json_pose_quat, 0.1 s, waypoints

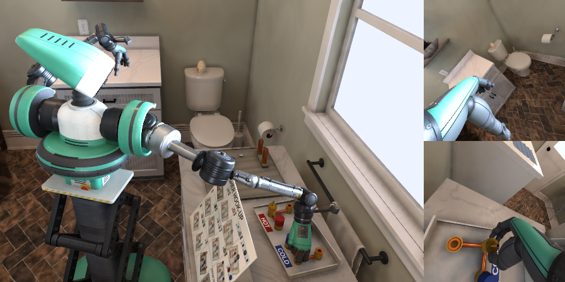R -54 -820 870, 19 1 -98, -98 -8 -19, 28, tips 9 24 124, 24 67 125, 5 65 125, -10 43 56, -22 42 51. L 490 83 1237, 0 0 -100, -100 0 0, 96, tips 15 12 123, 21 -106 124, 4 -106 125, -13 -107 122, -28 -104 102. Base. Camera -918 -646 1884, 81 16 -56, 22 -97 4
{"right": {"position": [-0.054, -0.820, 0.870], "rotation": [0.069, -0.731, 0.675, -0.068], "gripper": 0.028, "thumb": [0.009, 0.024, 0.124], "index": [0.024, 0.067, 0.125], "middle": [0.005, 0.065, 0.125], "ring": [-0.010, 0.043, 0.056], "little": [-0.022, 0.042, 0.051]}, "left": {"position": [0.490, 0.083, 1.237], "rotation": [0.002, 0.707, -0.707, 0.000], "gripper": 0.096, "thumb": [0.015, 0.012, 0.123], "index": [0.021, -0.106, 0.124], "middle": [0.004, -0.106, 0.125], "ring": [-0.013, -0.107, 0.122], "little": [-0.028, -0.104, 0.102]}, "base": [0.000, 0.000, 0.000]}

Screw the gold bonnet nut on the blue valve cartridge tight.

{"right": {"position": [-0.054, -0.822, 0.870], "rotation": [0.074, -0.728, 0.678, -0.072], "gripper": 0.037, "thumb": [0.011, 0.018, 0.124], "index": [0.024, 0.073, 0.125], "middle": [0.005, 0.072, 0.125], "ring": [-0.010, 0.043, 0.057], "little": [-0.022, 0.042, 0.052]}, "left": {"position": [0.490, 0.083, 1.238], "rotation": [0.000, 0.707, -0.707, 0.000]}, "base": [0.000, 0.000, -0.001]}
